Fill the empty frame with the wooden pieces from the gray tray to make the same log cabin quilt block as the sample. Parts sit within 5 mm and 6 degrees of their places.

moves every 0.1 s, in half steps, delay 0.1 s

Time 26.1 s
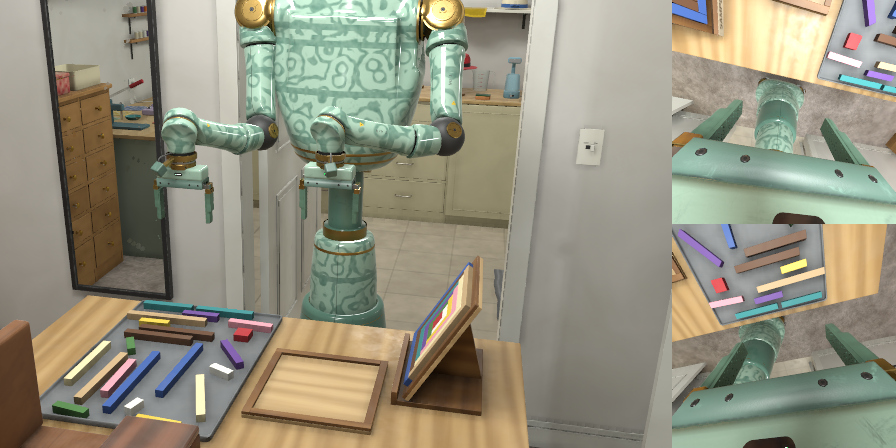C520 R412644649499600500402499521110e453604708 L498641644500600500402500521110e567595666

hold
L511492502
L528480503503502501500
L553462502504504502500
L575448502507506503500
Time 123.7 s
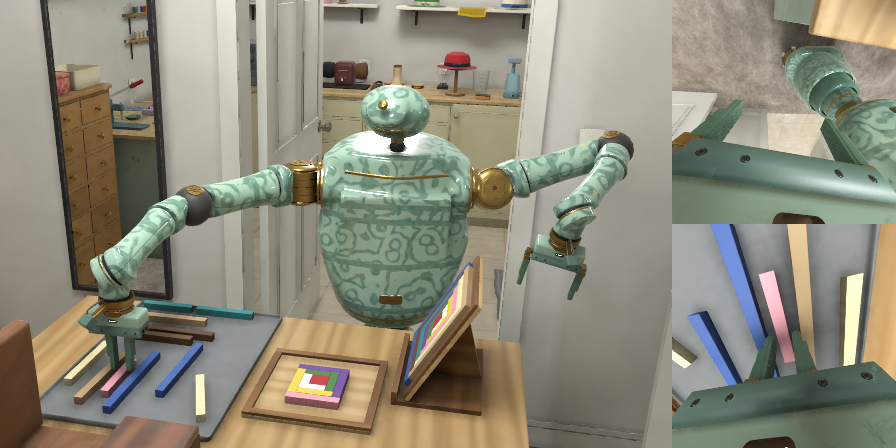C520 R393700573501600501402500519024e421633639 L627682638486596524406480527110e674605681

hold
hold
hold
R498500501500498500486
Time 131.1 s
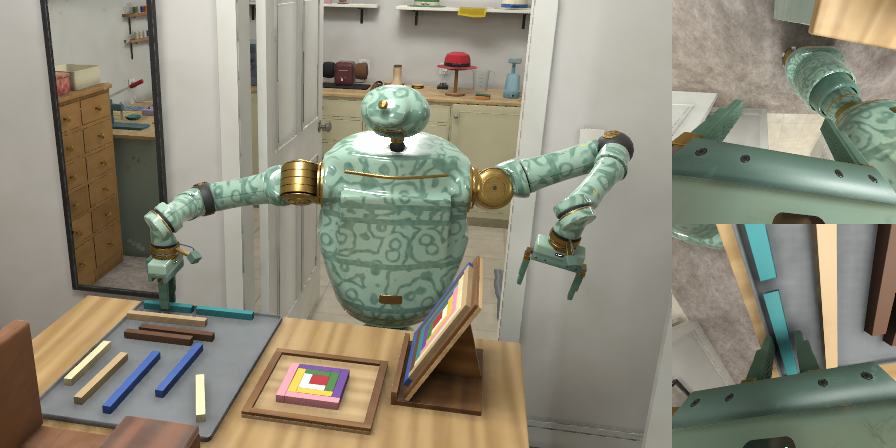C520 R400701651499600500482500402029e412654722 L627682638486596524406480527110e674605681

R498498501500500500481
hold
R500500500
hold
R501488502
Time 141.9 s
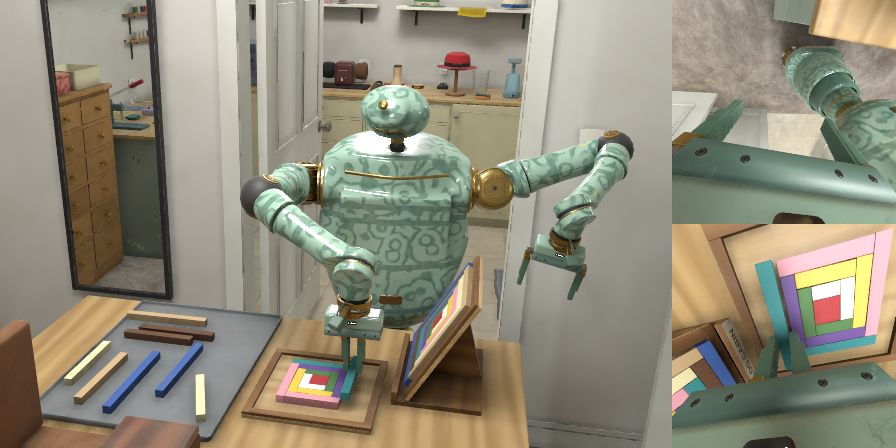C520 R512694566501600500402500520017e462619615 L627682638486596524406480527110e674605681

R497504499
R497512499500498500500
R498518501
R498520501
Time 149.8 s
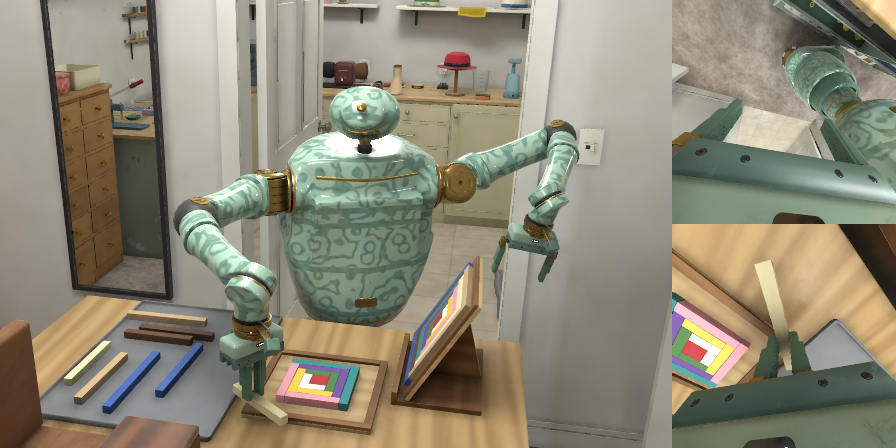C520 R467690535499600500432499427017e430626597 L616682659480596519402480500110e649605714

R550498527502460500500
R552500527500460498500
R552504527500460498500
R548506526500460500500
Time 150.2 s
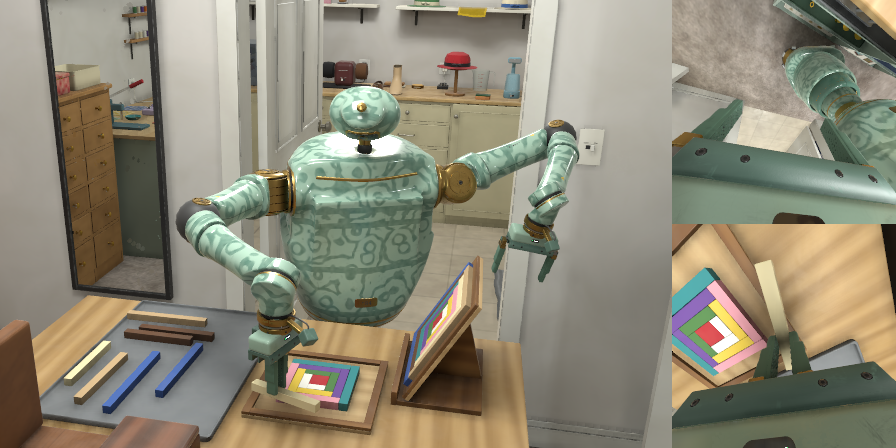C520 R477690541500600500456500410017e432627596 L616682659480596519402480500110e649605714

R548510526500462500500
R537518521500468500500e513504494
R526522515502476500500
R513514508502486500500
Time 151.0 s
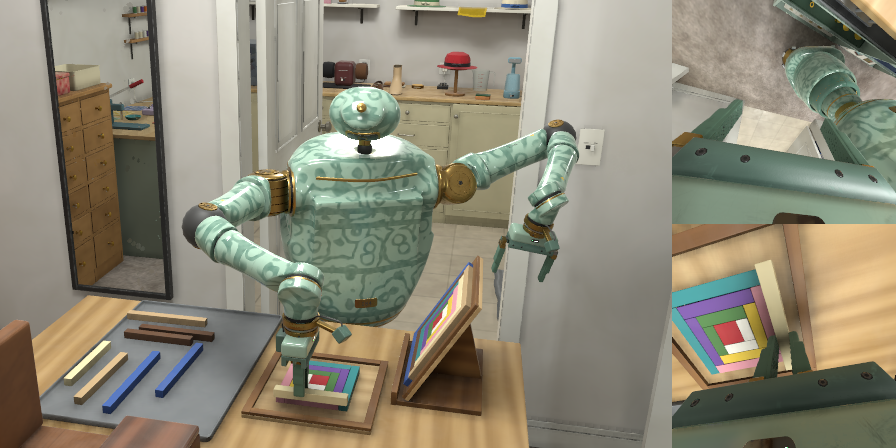C520 R486694545500600500480500402017e435629595 L616682659480596519402480500110e649605714

hold
R498498500
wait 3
R498508498
R498516498
R498520500500498502500
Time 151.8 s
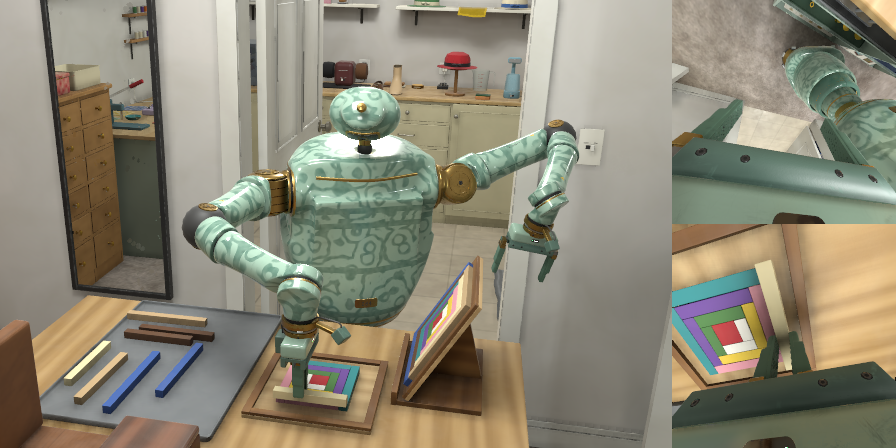C520 R486696545500600500480500402017e435630595 L616682659480596519402480500110e649605714

R500520500
R500514502
R501508504
hold
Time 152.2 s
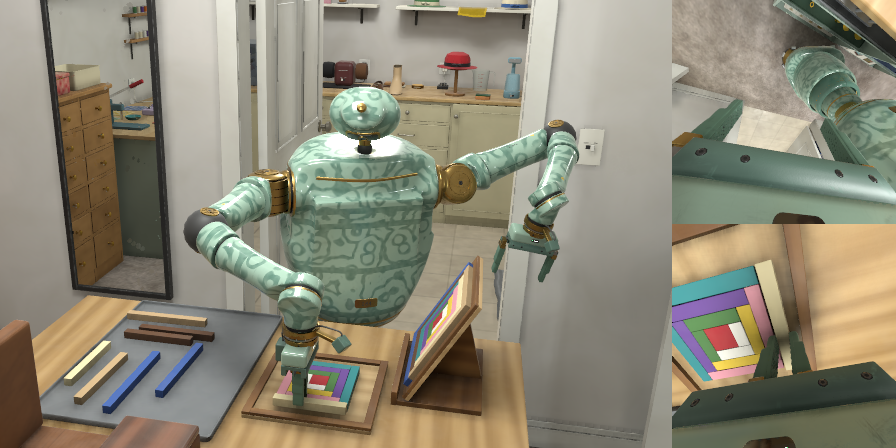C520 R486699545499600500481500402017e435631594 L616682659480596519402480500110e649605714

hold
hold
R500500502500500500512
hold
hold
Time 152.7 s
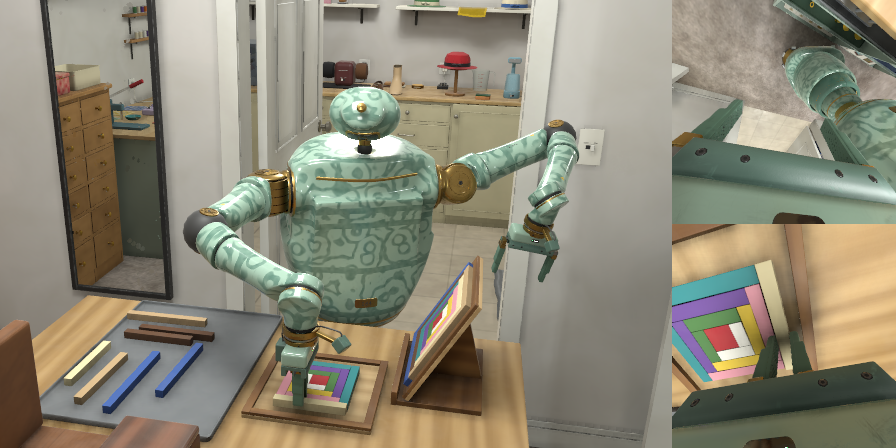C520 R486699545499600500481500402029e435631595 L616682659480596519402480500110e649605714

hold
R496488501500504500500
R488470504500508500500
R465462513500516500500
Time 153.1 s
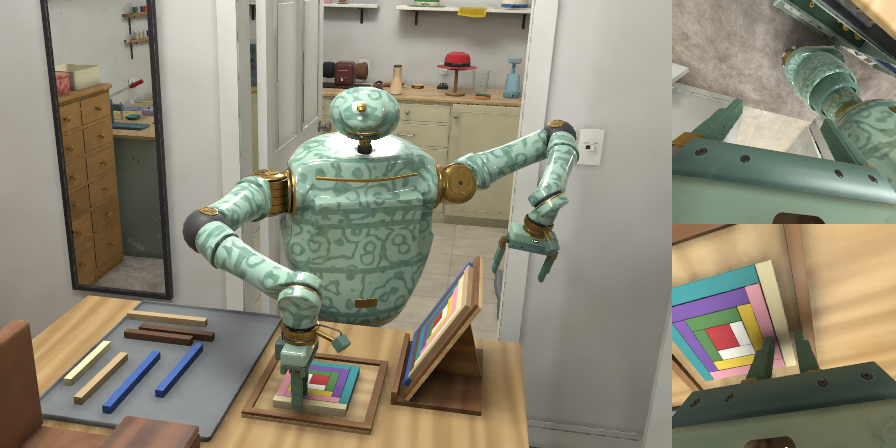C520 R485697545499600500478500402029e434630595 L616682659480596519402480500110e649605714

R431466524500528500500
R404480533500538500500
R396490536500540500500
R394496537500542500500
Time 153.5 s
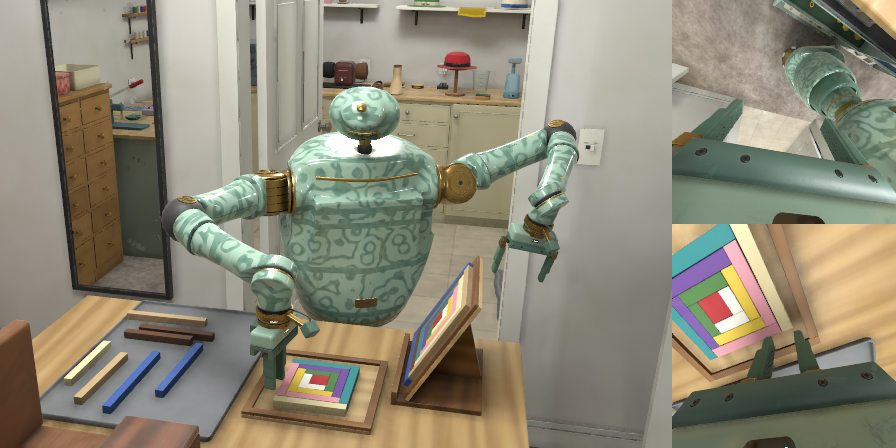C520 R468692551499600500456499410029e419626603 L616682659480596519402480500110e649605714

R394500537502542500500
R394500537502540500500
R392500537502540500500
R392500537500540502500
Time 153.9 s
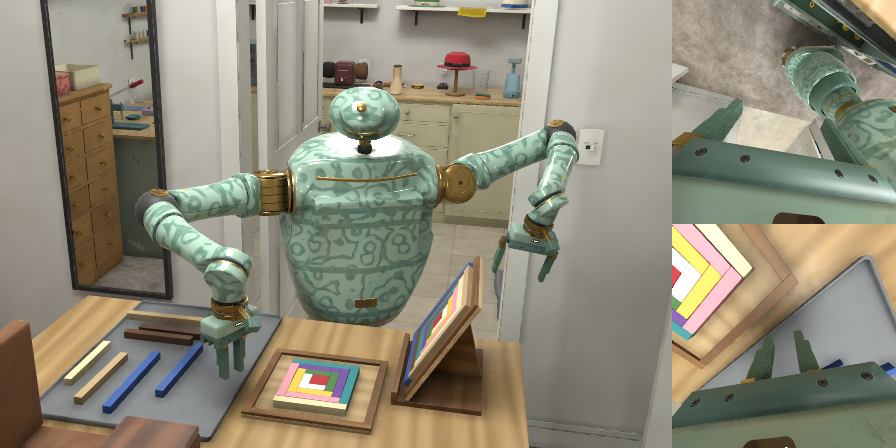C520 R446692559500600500432500427029e403627616 L616682659480596519402480500110e649605714

R396500536500540502500
R396500536500540500500
R394500535500540500500
R394498535500540502500
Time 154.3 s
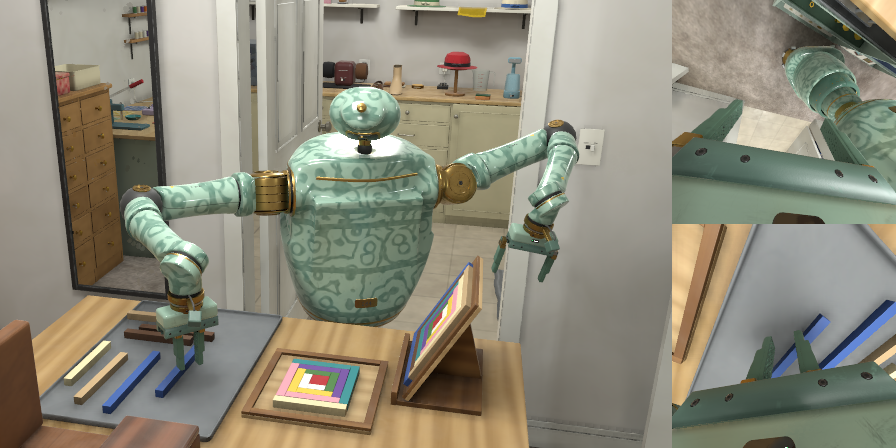C520 R424692566500600500414500449029e392630630 L616682659480596519402480500110e649605714

R394498537502542502500
R394500537502540500500
R396500534500540500500
R394500535500540502500
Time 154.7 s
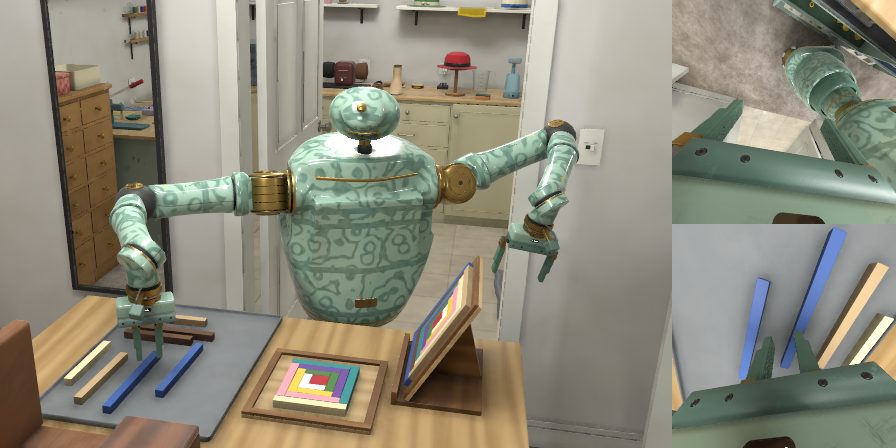C520 R405692573500600500404500473029e387632641 L616682659480596519402480500110e649605714

R396500534500540502500
R396500534500540502500
R396504536498540500500
R413516530498536500500
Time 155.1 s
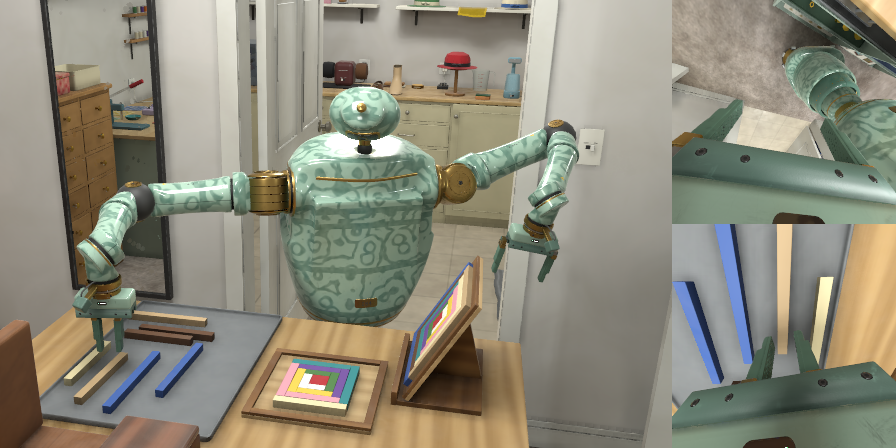C520 R380692581500600500400500506029e384635653 L616682659480596519402480500110e649605714

R442534520500528502500e498512512 Le500498500
R469542510500518502500
R490534501
R498522502
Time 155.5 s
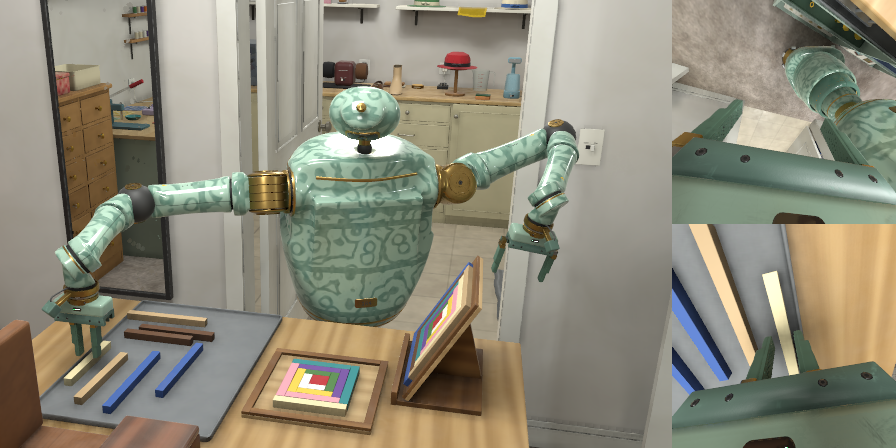C520 R372700584500600500402500520029e383636654 L616682659480596519402480500110e649605714

R500508500
R500502500
hold
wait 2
R500498502500500500481
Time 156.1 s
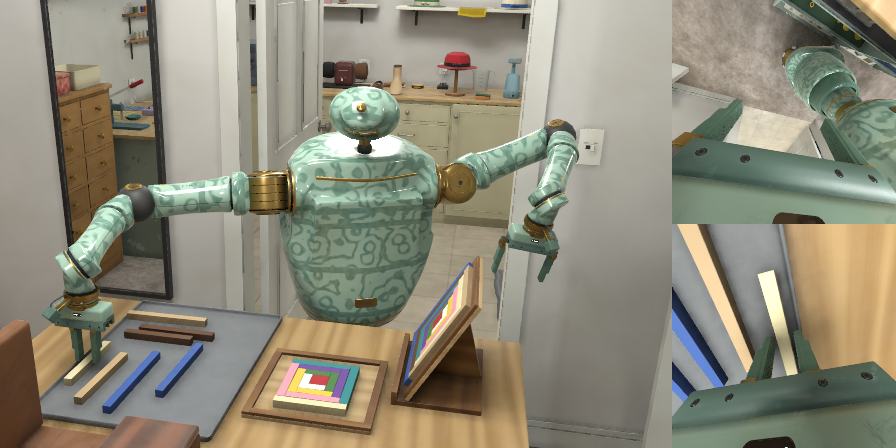C520 R372701584499600500402499520029e383636654 L616682659480596519402480500110e649605714

hold
R500500500
hold
R500496500500500500493
R500478500
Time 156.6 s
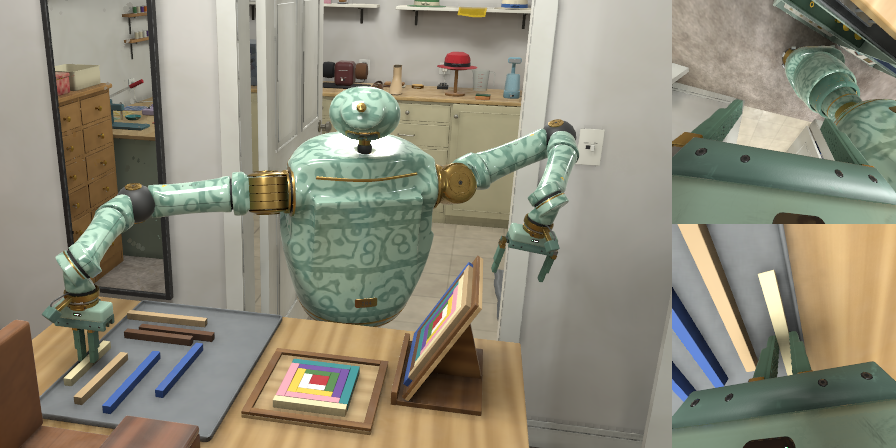C520 R372701584499600500402499520017e383636654 L616682659480596519402480500110e649605714

R506458499
R534448495
R565450491
R591466486502500500500
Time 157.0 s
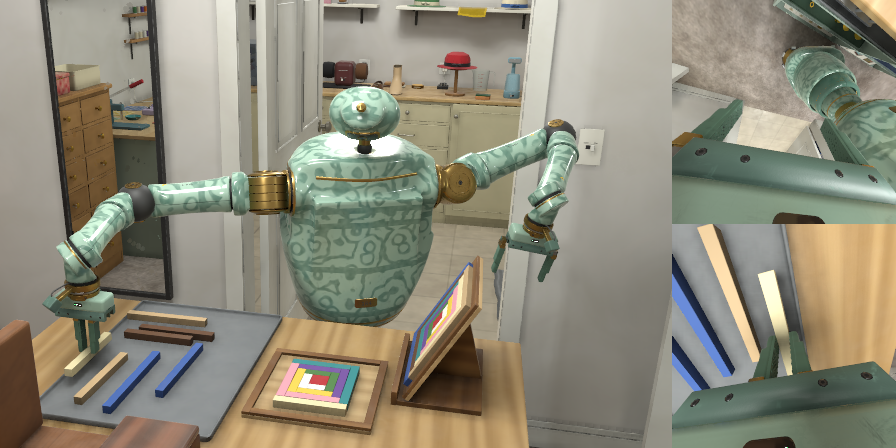C520 R376693583499600499402499520017e383636655 L616682659481596519402480500110e649605714

R603484484
R609496483
R613498483
R611500483
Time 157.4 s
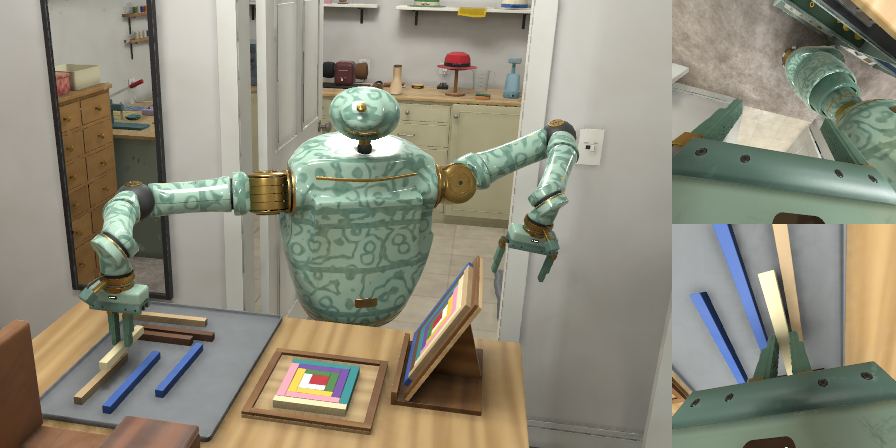C520 R397689579499600500402499520017e385634649 L616682659481596519402480500110e649605713

R611500483
R611500483
R613498483e522482436
R611500483e530478435
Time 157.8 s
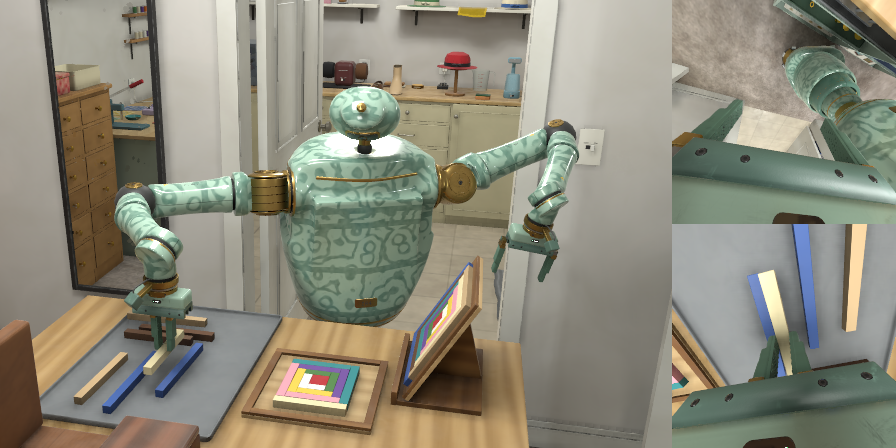C520 R420689575499600500402499520017e388631638 L616682659481596519402480500110e649605714

R608498481500500498500e535478433
R609500483e539480432
R609500483
R609498483
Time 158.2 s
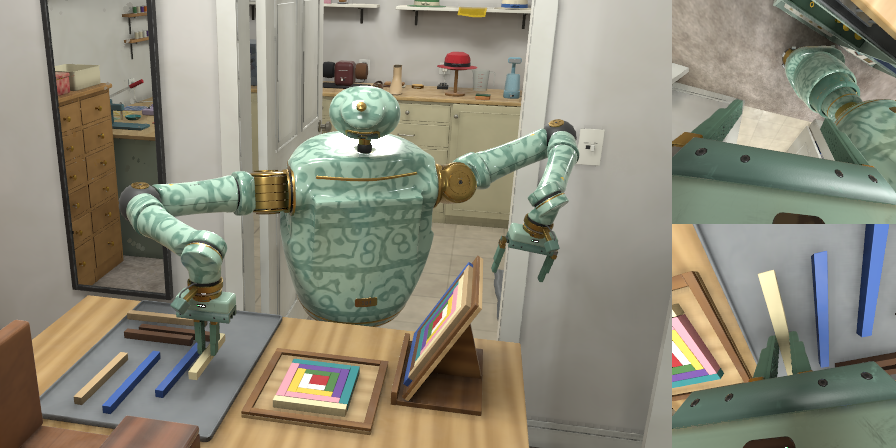C520 R443690572499600500402499520017e397627623 L616682659481596519402480500110e649605713

R609498483
R607504483
R599510484
R575518488
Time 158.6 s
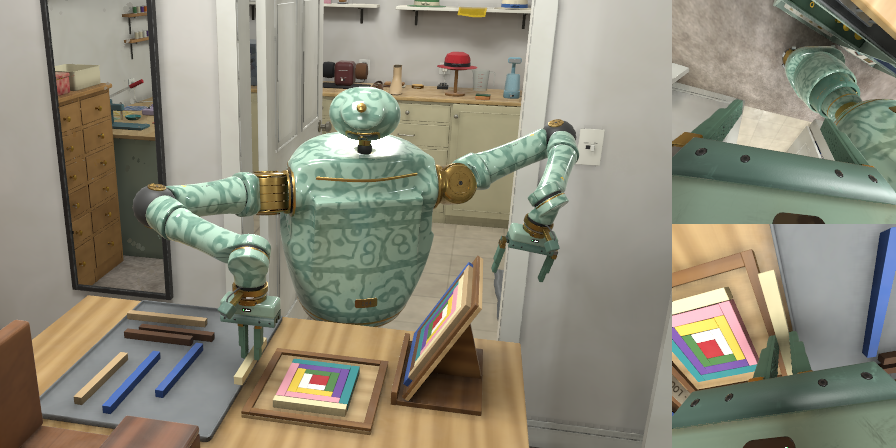C520 R465690568499600501402499520017e410624609 L616682659481596519402480500110e649605714

R547524492
R520516495
R506506499
hold
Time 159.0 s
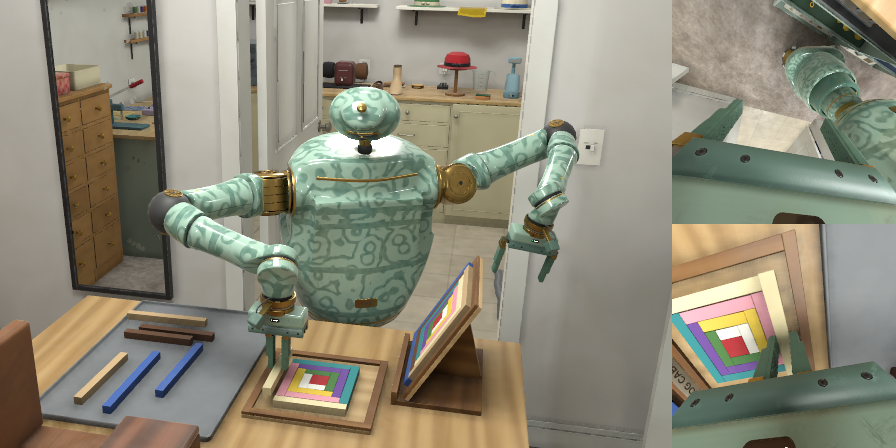C520 R474694566500600500402499520017e415625605 L616682659480596519402480500110e649605714

hold
R498506502
R498516502502500498500
R498522502
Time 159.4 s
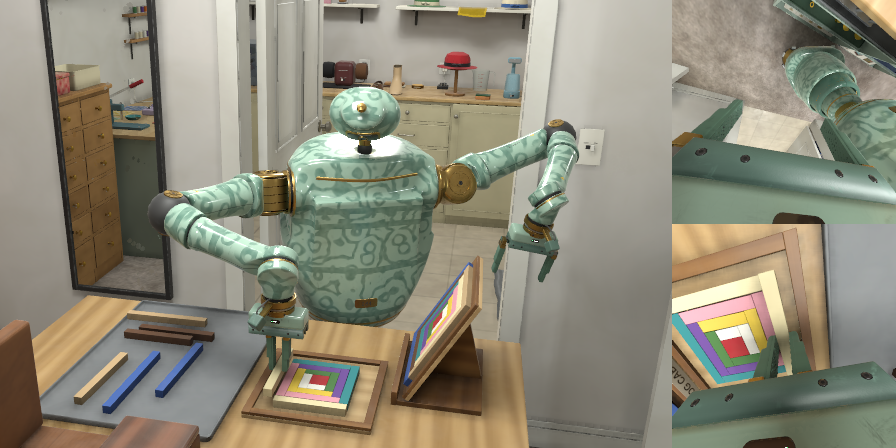C520 R474696566500600501402500520017e415626605 L616682659480596519402480500110e649605714

R500522500
R502514500
R504508499
hold
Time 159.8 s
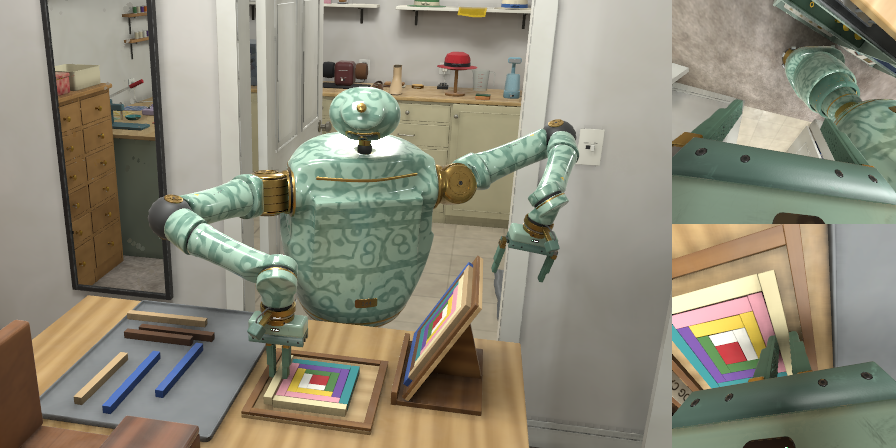C520 R474699566501600501402500520017e415628605 L616682659480596519402480500110e649605714

hold
hold
R500500502500500500510
R500500502500500500507
hold
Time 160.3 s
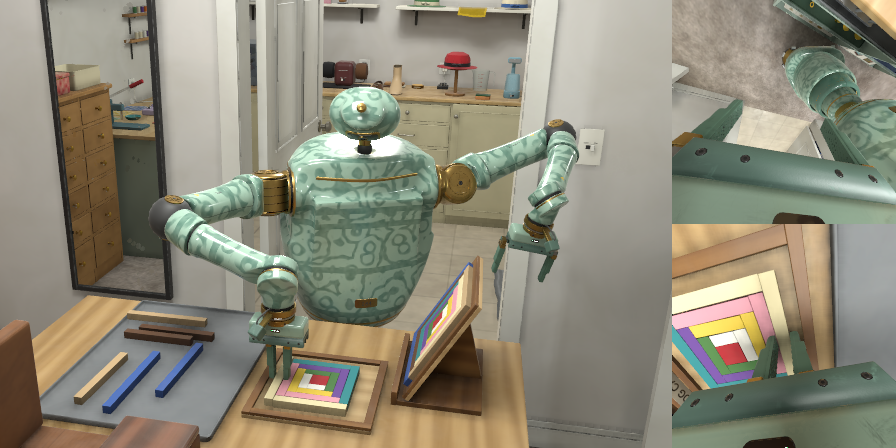C520 R475699566501600501402501520026e416628605 L616682659480596519402480500110e649605714

hold
R496488503500496500500
R493470505500490500500
R478462513500482500500
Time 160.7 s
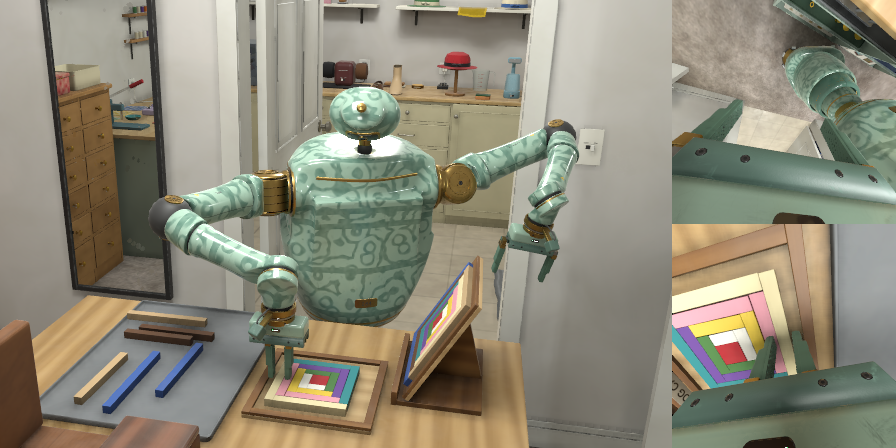C520 R474699567501600501402500519024e415628605 L616682659480596519402480500110e649605714

R455470528500472500500
R441482538500464500500
R435490541500460500500
R435494541500460500500
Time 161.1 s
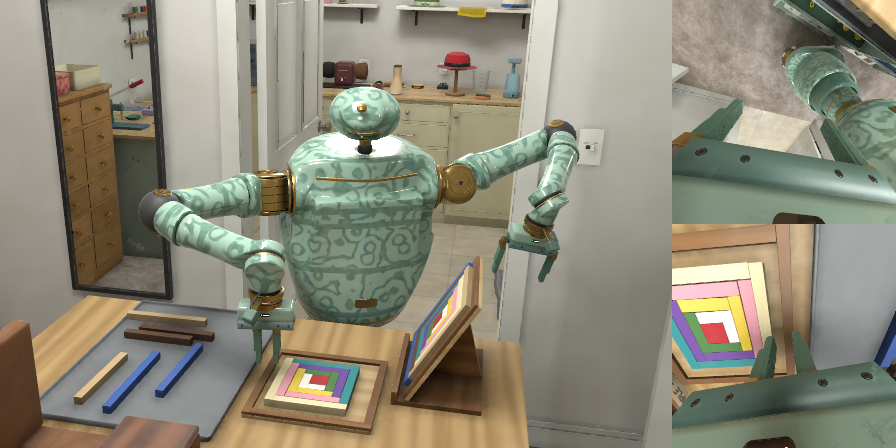C520 R465692572501600500400501497024e404627614 L616682659480596519402480500110e649605714

R433498543500460500500
R433500543500460500500
R433500541502460502500
R433500541502460502500
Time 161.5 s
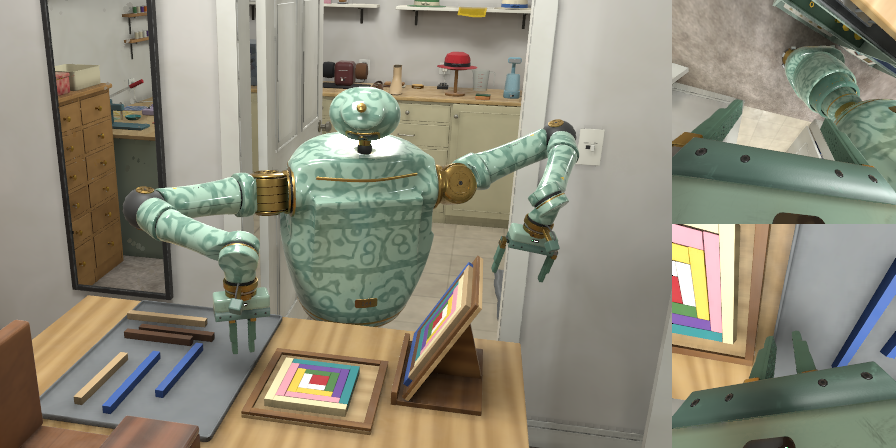C520 R451692581501600500405501468024e394630628 L616682659480596519402480500110e649605714

R433500541500460500500
R433500543500460500500
R435500541500462502500
R433500541500460502500
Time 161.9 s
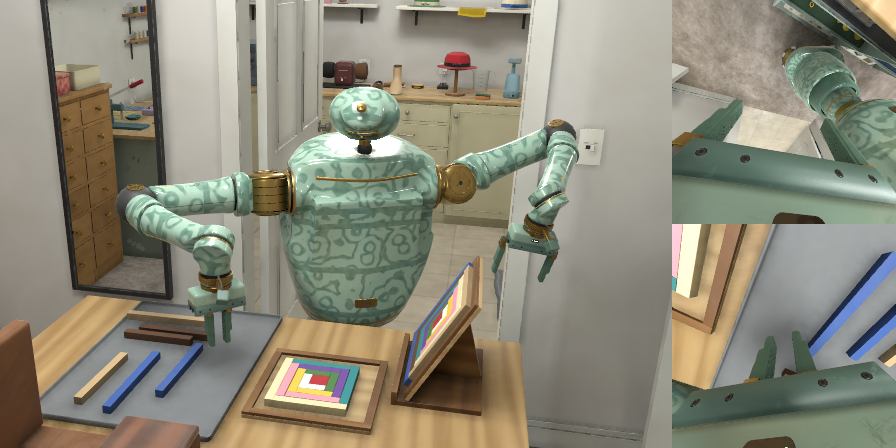C520 R437692590500600500418501442024e386633643 L616682659480596519402480500110e649605714

R435500541500460500500
R433500543500460500500
R433500541500462502500
R433500541500462502500e492520574
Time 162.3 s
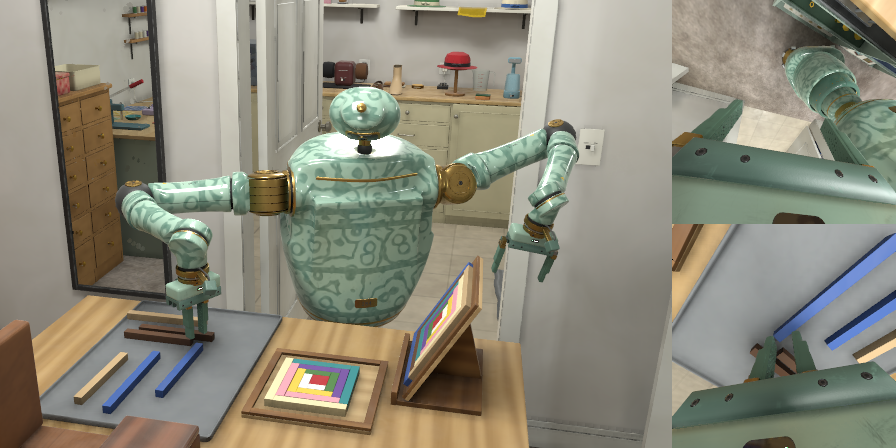C520 R425692597500600500435500424024e383635656 L616682659480596519402480500110e649605714

R435500541500460500500e496524573
R433504541500460500500e500524573
R433508541500460502500e503522568
R444516536500464502500e506524556
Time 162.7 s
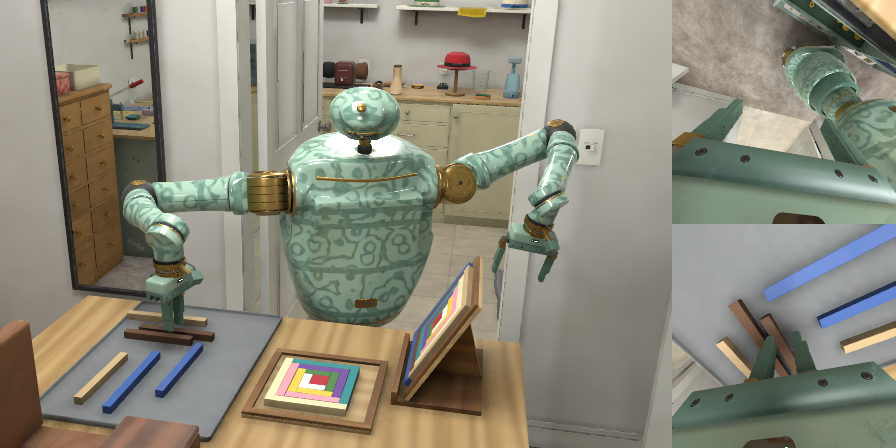C520 R410693607500600500462500407024e383641676 L616681659480596519402480500110e649605714

R457526526500472502500e508526541 Le500500500
R474524516500482500500
R489512508500492500500
hold
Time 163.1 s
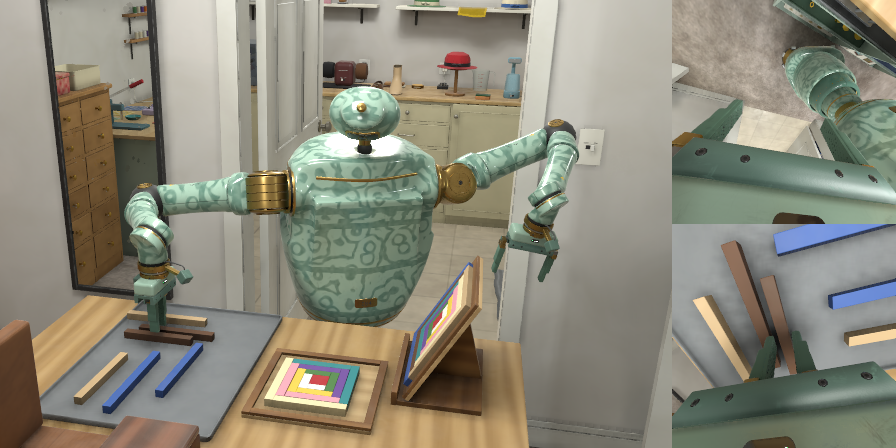C520 R402697612500600500480500402024e384645682 L616681659480596519402480500110e649605714

hold
hold
hold
R499506496
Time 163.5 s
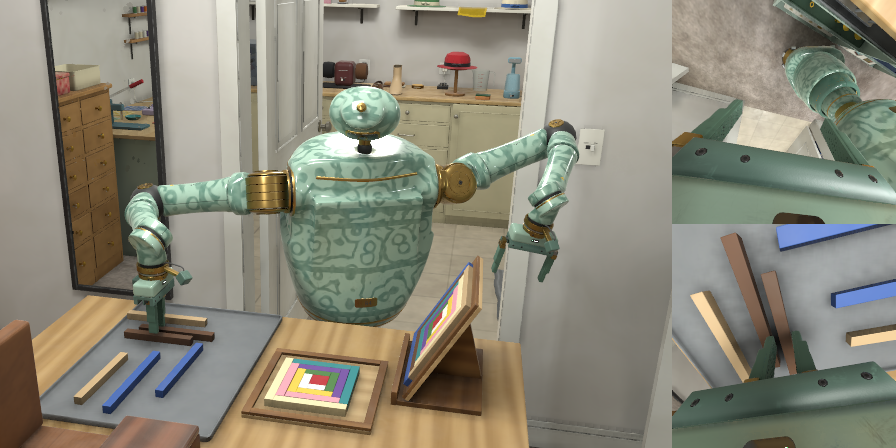C520 R402697612499600500480500402024e384644682 L616682659480596519402480500110e649605714

R499514494
R499518496
R500518500
R500510500498498502500
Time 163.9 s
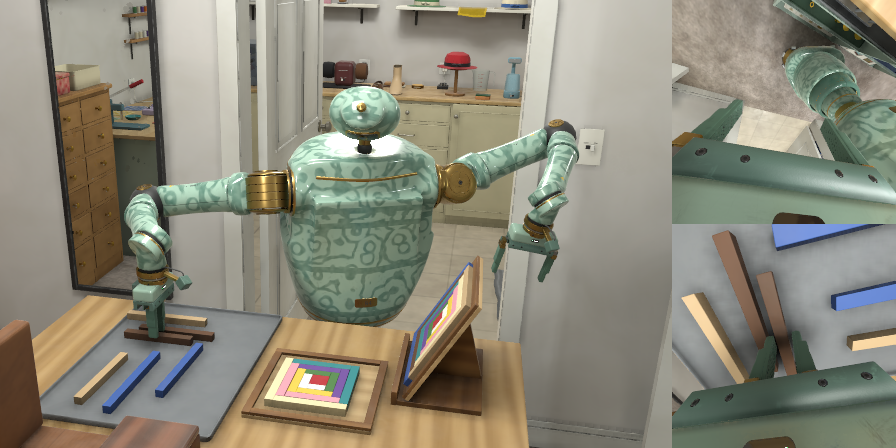C520 R402701611499600500480500402024e384645681 L616682659480596519402480500110e649605714

hold
R500500500500500500500
hold
hold
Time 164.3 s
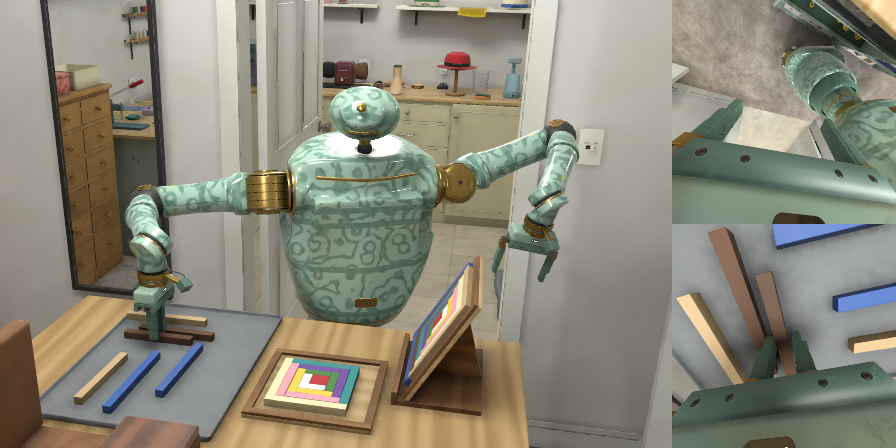C520 R402701611499600500480500402024e384645681 L616682659480596519402480500110e649605714

R500490502
R500482502
R500494502
R498510502e502510502
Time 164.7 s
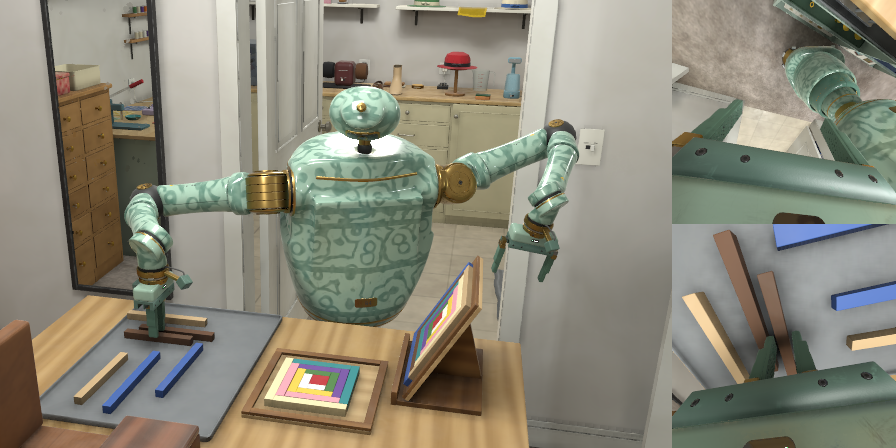C520 R402699612499600500480500402024e384644681 L616682659480596519402480500110e649605714

R498512500
R500506500
hold
hold
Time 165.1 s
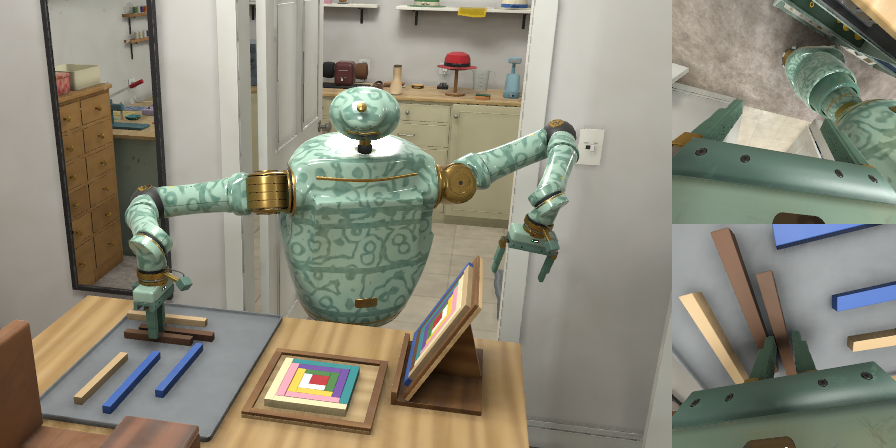C520 R402700611499600500480500402024e384645681 L616682659480596519402480500110e649605714

R500502502
R500500500
hold
R500500498
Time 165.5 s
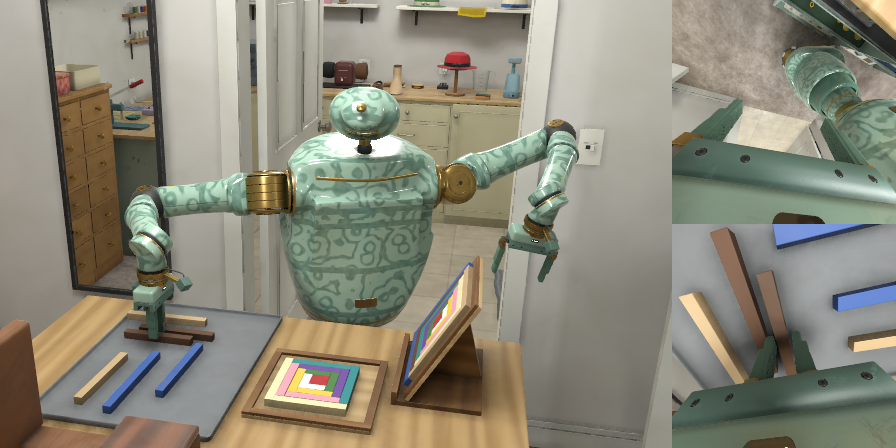C520 R402700611499600500480500402024e384645681 L616682659480596519402480500110e649605714

R500500498
R499502496
R500502498
hold
R500500502
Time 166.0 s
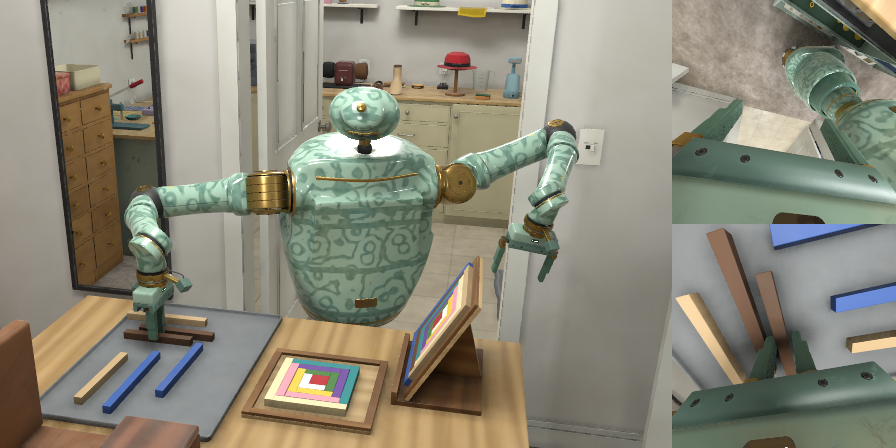C520 R401701611499600500480500402024e384645681 L616682659480596519402480500110e649605714

hold
hold
hold
R500500500500500500486
hold
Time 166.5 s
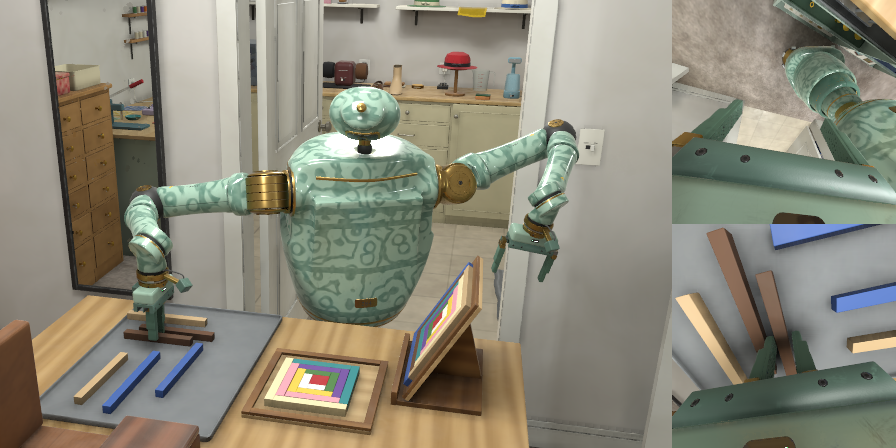C520 R401701611499600500480500402020e384645681 L616682659480596519402480500110e649605714

hold
hold
R500488500
R500466500500500500493
R520450495
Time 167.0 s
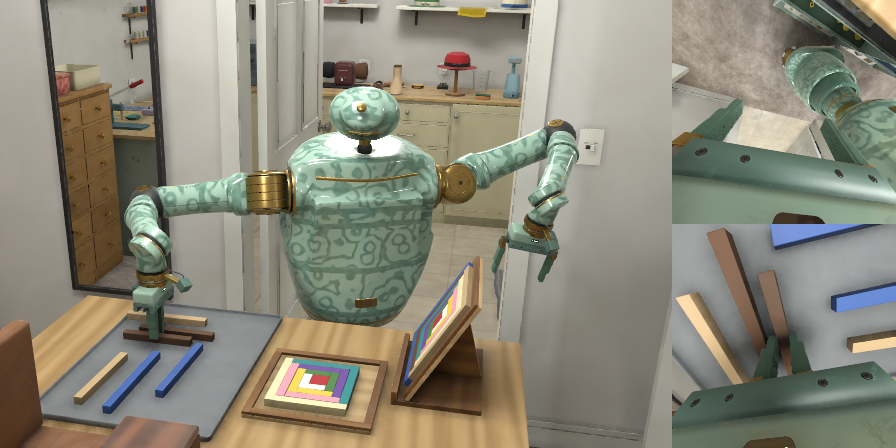C520 R402699611499600500480500402017e384644681 L616682659480596519402480500110e649605714

R555446486e491476465
R584458478e492476439
R601478472e493476420
R611492471
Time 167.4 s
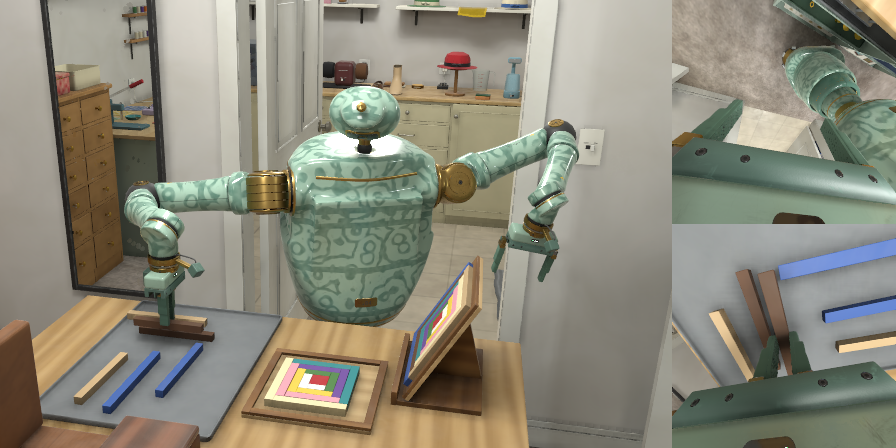C520 R414690607498600500480500402017e382639669 L616682659480596519402480500110e649605713

R615498470
R613498470
R613500470
R613500468
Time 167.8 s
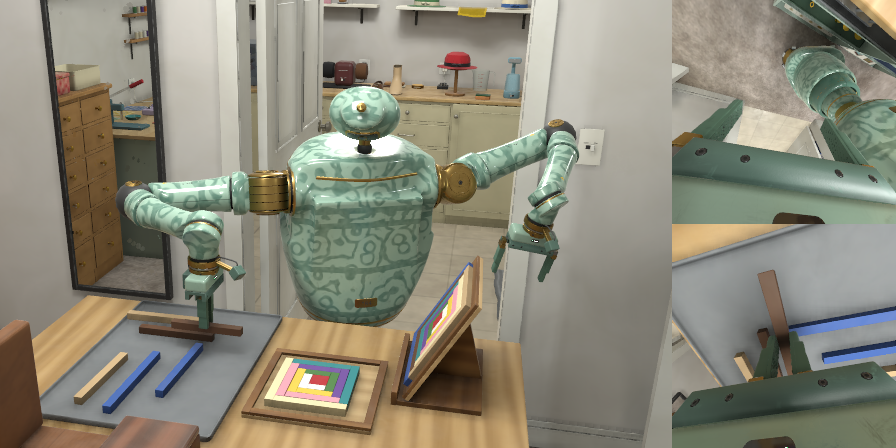C520 R437689601498600500480500402017e385633646 L616682659481596519402480500110e649605713

R615498468e548472380
R613498468e561470385
R613498468
R613498468
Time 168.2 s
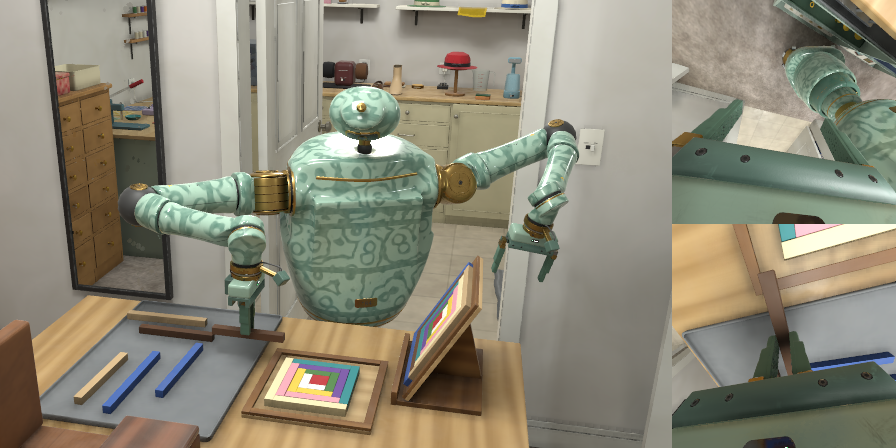C520 R460689595498600500480500402017e398627622 L616682659481596519402480500110e649605714

R615498468
R613502468
R609506469
R591514473
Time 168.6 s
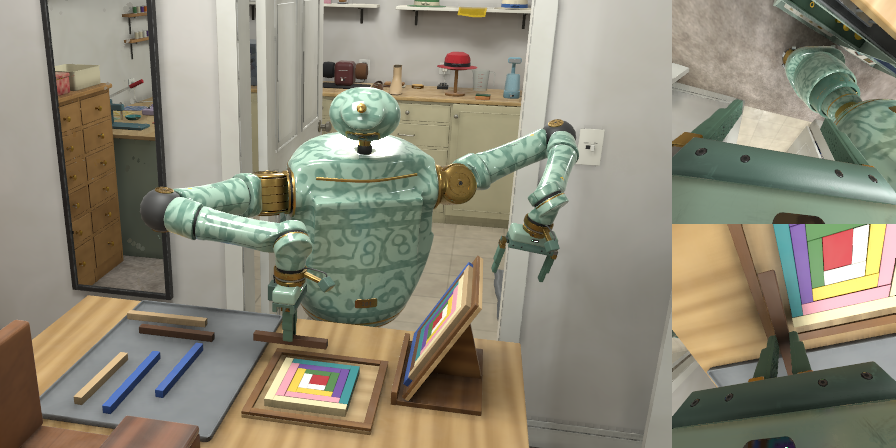C520 R481690589498600500480500402017e413625607 L616682659481596519402480500110e649605714

R564522481497500496500
R537522489
R513512494
hold
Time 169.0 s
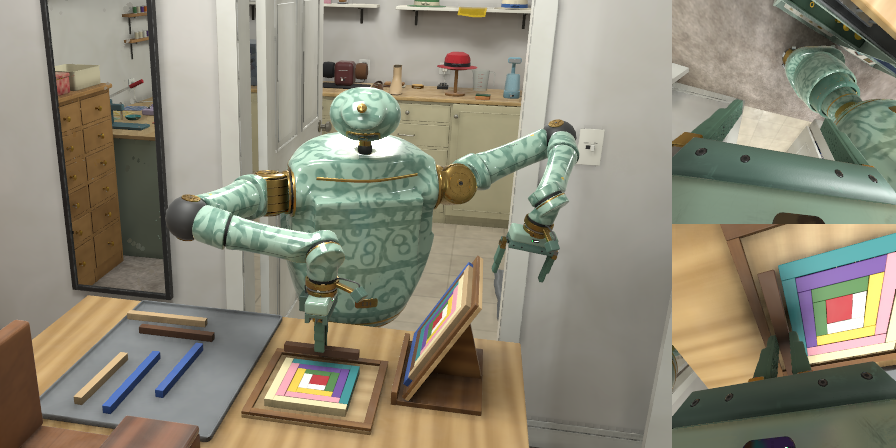C520 R496694585500600500480500402017e426626598 L616682659480596519402480500110e649605714

hold
R502508500
R502516500
R502522500
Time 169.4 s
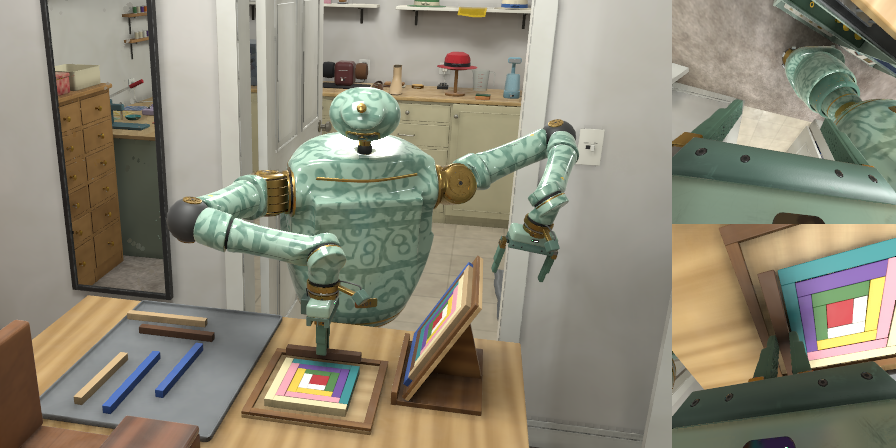C520 R496695585500600500480500402017e426627598 L616682659480596519402480500110e649605714

R500520500
R500516498
R499508496
R500502498
